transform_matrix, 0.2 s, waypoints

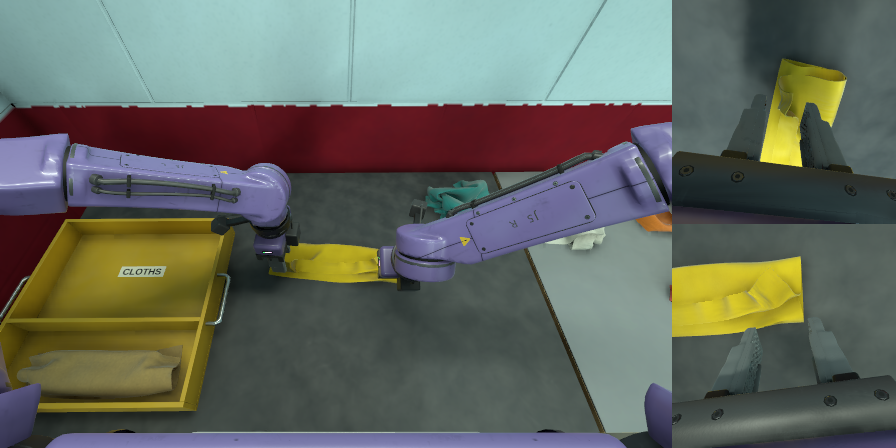R 407 -120 82, 34 0 -94, 0 -100 0, 47. L 442 114 70, 1 1 -100, 100 -8 1, 35. Base. Head 0 54. Camera 123 0 638, 58 0 -81, 0 -100 0
right matrix: 0.940 -0.004 0.342 0.407 -0.005 -1.000 0.000 -0.120 0.342 -0.002 -0.940 0.082; gripper: 0.047
left matrix: 0.084 0.996 0.014 0.442 0.996 -0.084 0.014 0.114 0.015 0.013 -1.000 0.070; gripper: 0.035
base: 0.000 0.000 0.000
head: 0.000 0.951

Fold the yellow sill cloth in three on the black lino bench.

right matrix: 0.938 -0.005 0.347 0.407 -0.006 -1.000 0.001 -0.120 0.347 -0.003 -0.938 0.082
left matrix: 0.000 1.000 -0.003 0.445 1.000 0.000 -0.003 0.114 -0.003 -0.003 -1.000 0.065
head: -0.003 0.949
